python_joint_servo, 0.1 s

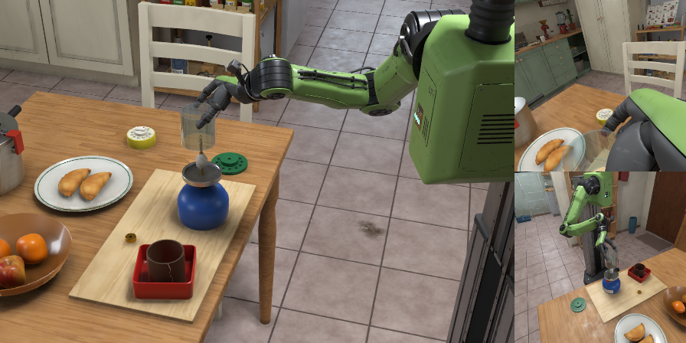R joints -2 46 127 -89 119, 494 -403 302, 70 4 -71, 7 -100 0, 51, tips 15 1 125, 15 90 126, 6 45 63, -11 43 56. Torso joints 788. Base. Camera 483 984 1086, -7 -82 -56, -100 8 1
arm.servo_j([-0.027, 0.798, 2.217, -1.555, 2.071])
arm.gripper.move(0.051)
arm.move_thumb(0.015, 0.001, 0.125)
arm.move_index(0.015, 0.090, 0.126)
arm.move_middle(0.006, 0.045, 0.063)
arm.move_ring(-0.011, 0.043, 0.056)
torso.move(0.788)
base.move(0.000, 0.000, 0.000)

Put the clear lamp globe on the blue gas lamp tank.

arm.servo_j([-0.142, 0.829, 2.162, -1.370, 2.104])
arm.gripper.move(0.036)
arm.move_thumb(0.016, 0.013, 0.126)
arm.move_index(0.015, 0.079, 0.126)
